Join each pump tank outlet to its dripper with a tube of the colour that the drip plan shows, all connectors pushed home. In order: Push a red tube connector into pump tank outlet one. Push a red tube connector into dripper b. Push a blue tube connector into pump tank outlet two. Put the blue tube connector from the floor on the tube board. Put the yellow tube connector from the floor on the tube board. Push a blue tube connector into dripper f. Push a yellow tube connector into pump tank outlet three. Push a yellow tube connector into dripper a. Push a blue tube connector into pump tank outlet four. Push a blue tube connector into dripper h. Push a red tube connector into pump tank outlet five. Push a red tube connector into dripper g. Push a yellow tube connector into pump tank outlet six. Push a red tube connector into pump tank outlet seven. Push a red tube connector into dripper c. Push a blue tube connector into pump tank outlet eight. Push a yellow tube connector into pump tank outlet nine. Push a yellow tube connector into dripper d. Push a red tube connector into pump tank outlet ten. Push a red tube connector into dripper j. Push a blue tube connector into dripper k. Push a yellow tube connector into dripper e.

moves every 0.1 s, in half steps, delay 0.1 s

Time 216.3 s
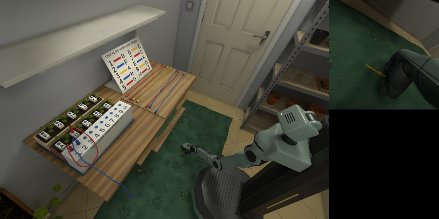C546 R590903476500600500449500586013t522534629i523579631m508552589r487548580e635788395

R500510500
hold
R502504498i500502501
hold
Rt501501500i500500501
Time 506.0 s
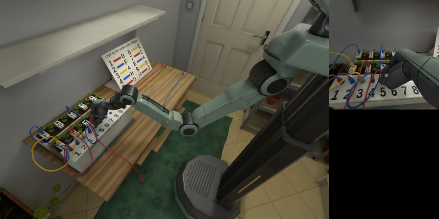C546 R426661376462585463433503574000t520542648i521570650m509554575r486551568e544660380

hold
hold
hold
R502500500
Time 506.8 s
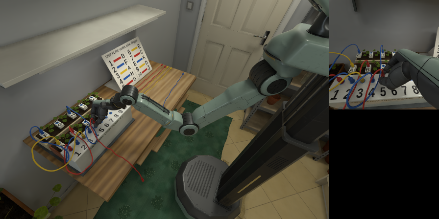C546 R427661376462584462433503574000t520542648i521570650m509554575r486551568e544660380

R498506500
R496512501
hold
hold
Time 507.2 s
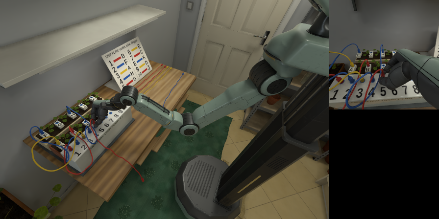C546 R426663376462584462433503574000t520542648i521570650m509554575r486551568e545661380

R500500500
hold
hold
hold
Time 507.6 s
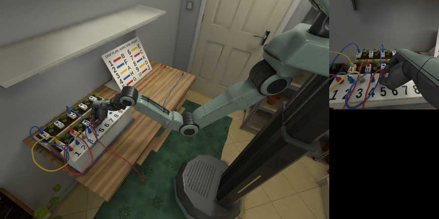C546 R426663376462584462433503574000t520542648i521570650m509554575r486551568e545661380

R500502500t503518495i503483494
R500504500t503519494i503482493
R502504500500500498500
R502506500
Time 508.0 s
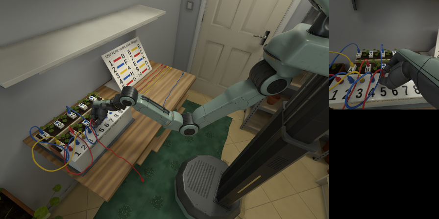C546 R426663376462584462433503574000t520543648i521570650m509554575r486551568e545661380

R500506500
R500508500
hold
hold
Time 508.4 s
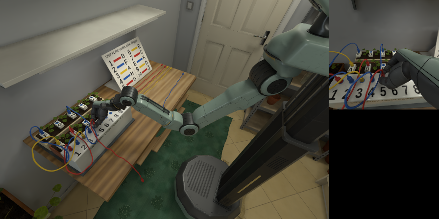C546 R426664376463584462433504574000t520543648i522569650m509554575r486551568e545661380

R502510500t503523492i504478491m500500501
R502512500t505536483i507465482
R502520498t506543478i509459477
R502528498
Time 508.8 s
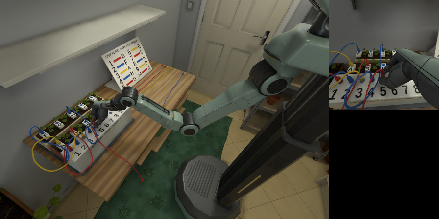C546 R426664376462584462433503574000t520543648i522569650m509554576r486551568e545661380

R504540497501500496500i508458476
R504550497500500492500i509458476m500500499
R504550497
R502538498
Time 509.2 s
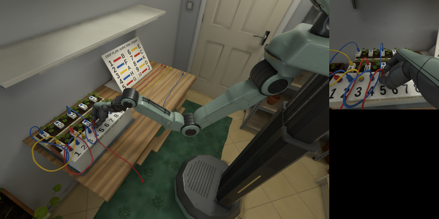C546 R427666376462584462433504574000t521544648i522569650m509554576r486551568e546662380

R500522498501500496500
R500506500500500500500
R500502500
hold
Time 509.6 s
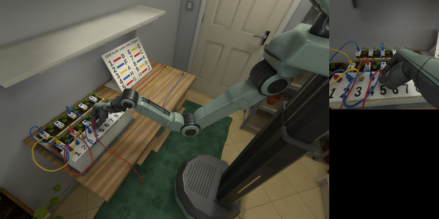C546 R426666376462584462433503574000t520544648i522569650m509554575r486551568e546662380

R500504500
hold
Rt506540480i508461478
R500498500t505535483i507465482
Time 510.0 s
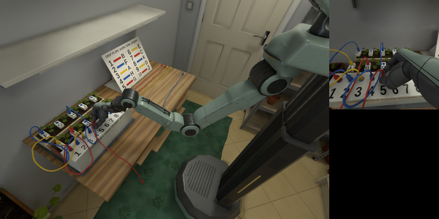C546 R426666376462584462433503574000t519544648i522569650m509554575r486551568e546662380

R500494500500500500500t505532486i506468485
R500494500t505530487i506470486
R500494500t505529488i505472487
Rt505527489i505473488
hold
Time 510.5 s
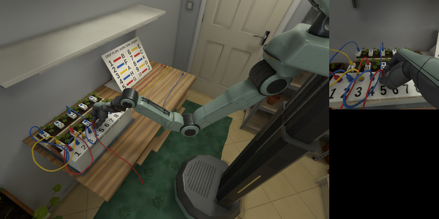C546 R426666376462584462433503574000t519544648i522570650m509554575r486551568e546662380

Rt504520493i503480492
R502496500t501507498i500493498
R504498499t500499500i499500500
Ri500501500
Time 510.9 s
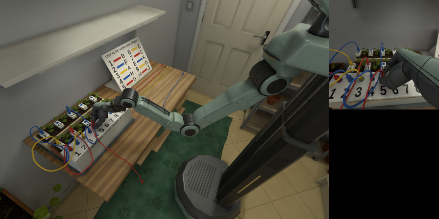C546 R426666376462584462433503574000t518543648i521571650m509554575r486551568e546662380

Rt500499500
Ri500500499
Rt500497500i500501499
Rt501494500i500505499m500500502r500499504
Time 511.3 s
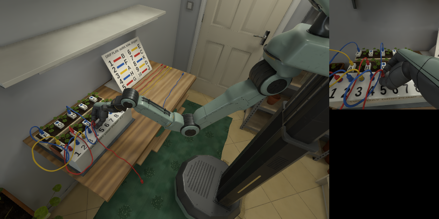C546 R427665376462584462433503574003t518541648i521573650m509554575r486551568e546662380

Ri499506500m500499509r500499506
Ri499504500m499500507r500499506
R503498504i499500500m500497506r500499506
R520480518i500498500m500498505r500499505
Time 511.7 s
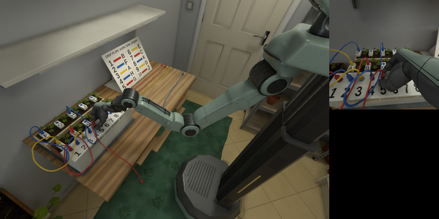C546 R427665376462584462433503574011t519536648i521579650m508553583r486550574e546662380

R542456532t501497500i500501500m500500506r500499504
R557436529500504498500
R566432513500506498500t500497500
R579454485501512494500r500500501
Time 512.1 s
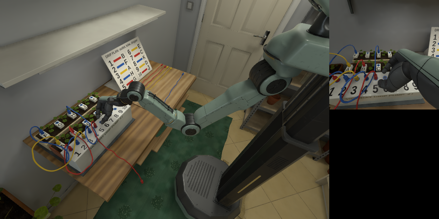C546 R437655382461584463435503576013t520533648i521579650m508552589r486549579e548663382

R592482460500518492500
R597494447500520490500
R599498444502520489500
R597500445503518495500
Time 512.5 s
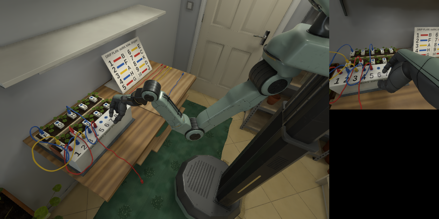C546 R457650373460586468446506584014t519532648i521580650m508552589r486549580e555668373

R597504445502516502500
R601504444502516508500
R603502444502514512500
R601502444505512513500
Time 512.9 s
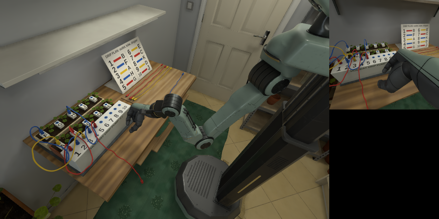C546 R478651362453585475457502590015t519532648i521580650m508552589r486549580e570675366

R599506446503510516500
R599512446499508515500
R598520449496506511500
R590538452491502508500
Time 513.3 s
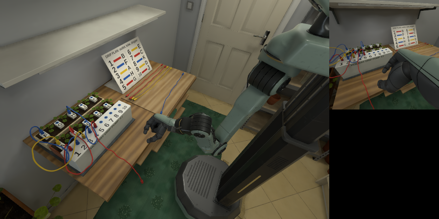C546 R499652350441578480464496593015t519532648i521580650m508552589r486549580e590681365

R579558459488500502500
R562578466487502495500
R544594476487502486500
R525604484488504480500
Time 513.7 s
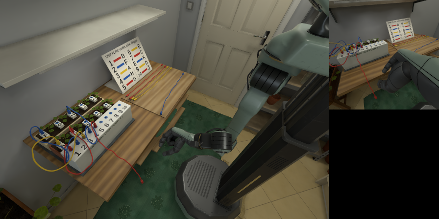C546 R515666341440576475466504594015t519532648i521580650m508552589r486549580e605684375

R512606491491508477500
R504606497497510476500
R500606498501512475500
R498606498503514475500
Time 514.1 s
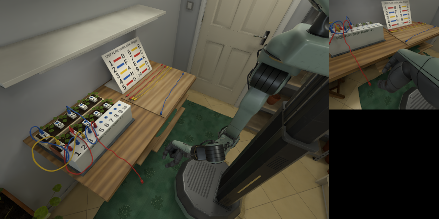C546 R518690340452584475474514596015t519532648i521580650m508552589r486549580e608685379

R498604498505514476500
R498604498508514478500
R498604498508512482500
R500606498506508489500
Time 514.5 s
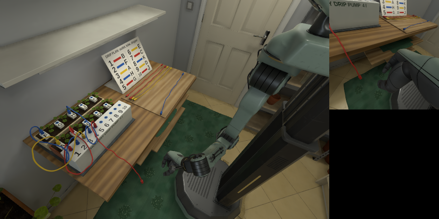C546 R518714340464592484487512598015t519532648i521580650m508552589r486549580e605685376

R500598500
R502560502
R502518500
R500500500
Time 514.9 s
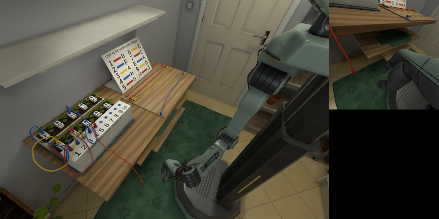C546 R518731340467593486490511599015t519532648i521580650m508552589r486549580e606685377

hold
hold
hold
R468510494501500504500
R434524487503498505500
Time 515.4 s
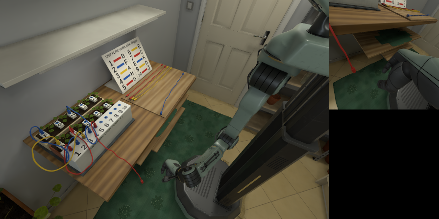C546 R517731340466593486490511599015t519532648i521580650m508552589r486549580e604684376

R421528484505498505500
R423526486506500507500
R426526487506500507500
R430524488504500507500
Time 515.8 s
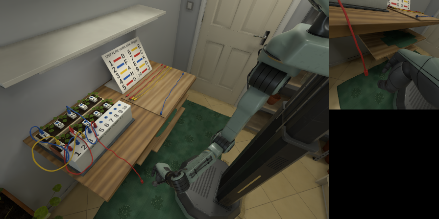C546 R500738337463592489489507599015t519532648i521580650m508552589r486549580e593682367

R456514493
hold
hold
hold
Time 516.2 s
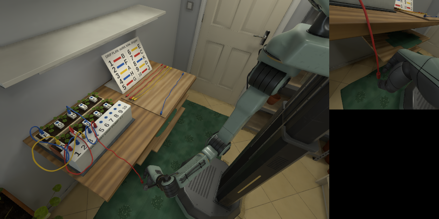C546 R492740336461591490488505599015t519532648i521580650m508552589r486549580e589681365

R491498498500500498500t500501500i500499500
R483498495499500494500
R478496494499500494500t500505499i500495499m500500498r500500498
R483498495499498494500t500502500i500498500m500500501r501500500
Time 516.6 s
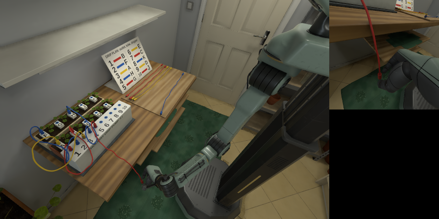C546 R490740335463592490489506599013t520533648i521579650m508552589r486549580e586680363

R489498498t500502500i500498500m499500500r501500500
Rt500498501i500502501m500500501r500500501
Rt500501500i500499500
Rt500500501i500499500m500500501
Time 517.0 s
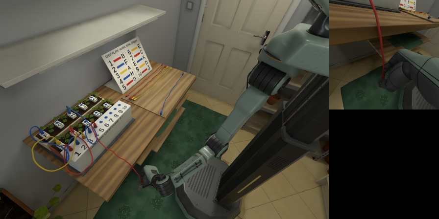C546 R488740335465593489488507599010t520535649i521577650m508552589r487549580e585680362

Rt500504500i500495500
Rt500505500
Rt500505500i501495500
Rt500504500i501495500
Rt500504500i501495500
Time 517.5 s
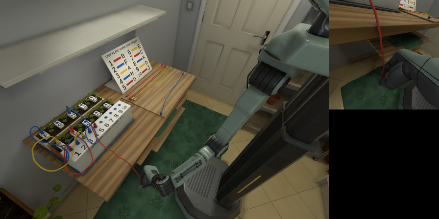C546 R488740335465593489488507599002t520540649i522571650m508552590r487549580e585680362

Rt500501500i500499500
Rt500504498i500496498m500500499r500500499
Rt501508497i501493497m500499496r500500496
hold
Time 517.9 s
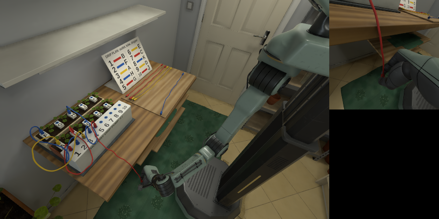C546 R488740335465593489488507599001t520541648i521570650m508552588r487549578e585680362

Rm500500496r500500496
Rm500500496r500500497
Rm500500496r500500497
Rm500500496r500501497
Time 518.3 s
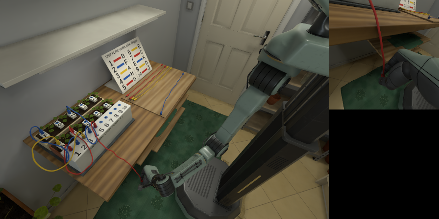C546 R488740335465593489488507599000t520542648i522570650m508552583r487549573e585680362

hold
R500492500t501508498i501492498m500500496r500501497
R504454499500490502500t501512496i501488496r500501497
R506412499499480504500t502513496i502487496m500501497r500501497
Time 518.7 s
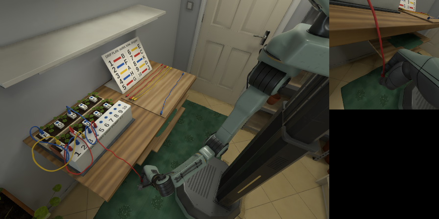C546 R488735334465593488485507599000t519542648i521570650m508552578r486550570e586680363

R506394501499478504500m500501498r500501498
R506390501499478506500m500501498
R504394499501476506500
R504394499501476504500
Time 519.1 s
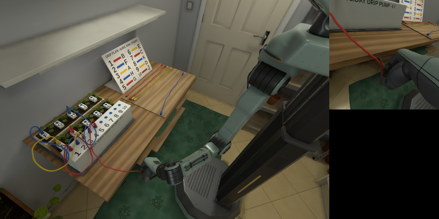C546 R490712334463591481467506594000t519542648i522569650m508553576r486551568e591682367

R500392500499478504500
R496392501499478506500
R489394504499478506500
R481394506499480504500
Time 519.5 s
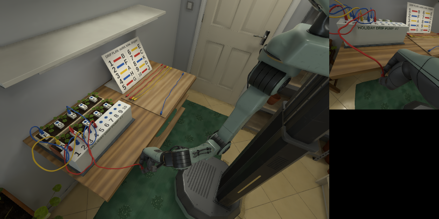C546 R489688334464590474451505587000t519542648i522569650m508553576r486551568e588681366

R473396508501482504500
R468398511501484504500
R464400512499486504500
R462400514499486504500
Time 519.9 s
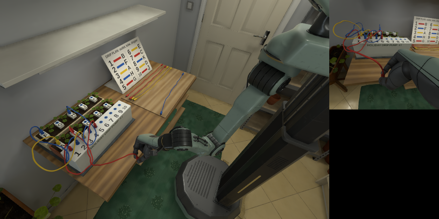C546 R482665336465589470441504580000t519542648i522569650m508553576r486551568e575676361

R462400512499484504500
R464400512500484508500
R464400512501486512500
R464400514501486514500
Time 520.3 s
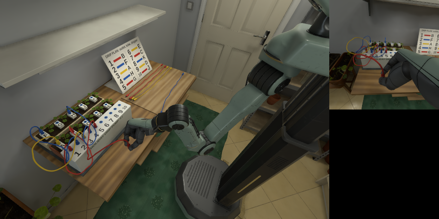C546 R474642339464587465431500573000t519542648i522569650m508553576r486551568e559668358

R466402513501484516500
R466402511502484518500
R464400512501486516500
R468408511501488514500
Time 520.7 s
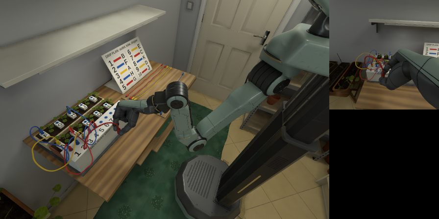C546 R466620341458582462424490564000t519542648i522569650m508553576r486551568e545657358

R481446508500492510500
R493482504
hold
hold
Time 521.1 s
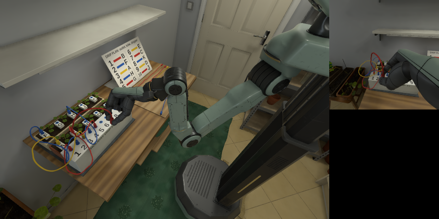C546 R463612342456581461422487561000t519542648i522569650m508553576r486551568e541654358

hold
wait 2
R500502500
hold
hold
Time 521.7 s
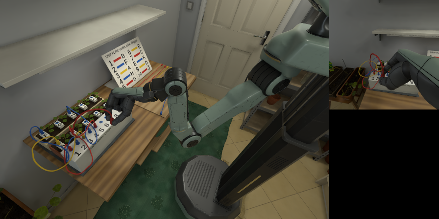C546 R463613342456581461422487561000t519542648i522569650m508553576r486551568e541654358

hold
B503500500
B513500500
B527500500
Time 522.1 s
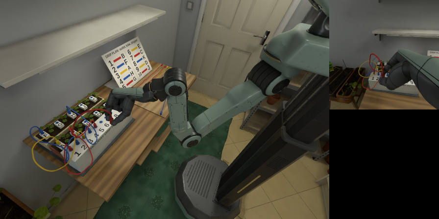C546 R462612343455581461422486561000t519542648i522569650m508553576r486551568e539654359

B539500500
B547500501
B550500501
B547500501
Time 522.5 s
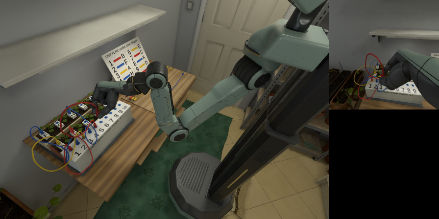C546 R443613352456581461422487561000t519542648i522569650m508553576r486551568e522654369

B541500500
B532500500
Rt503512497m500501500 B519500500
hold
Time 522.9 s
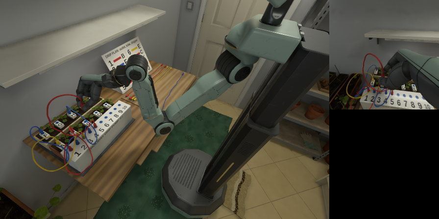C546 R430613359456581460422487561000t520542648i522569650m508554576r486551568e509654375

hold
hold
hold
hold
